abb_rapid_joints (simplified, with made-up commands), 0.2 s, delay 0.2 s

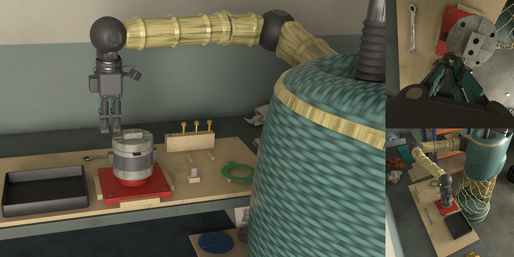R joints 102 28 88 104 101 90 -167, 691 29 181, 1 1 -100, -89 46 -1, 12. Torso joints 552. Base. Camera -247 658 642, 66 -65 -38, -69 -72 3
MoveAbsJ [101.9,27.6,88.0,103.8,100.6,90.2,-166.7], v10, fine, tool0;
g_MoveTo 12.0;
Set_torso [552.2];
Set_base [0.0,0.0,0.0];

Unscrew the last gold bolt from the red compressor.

MoveAbsJ [103.5,28.2,85.9,102.9,101.6,88.8,-133.8], v60, fine, tool0;
g_MoveTo 27.0;
Set_base [0.1,0.0,0.0];
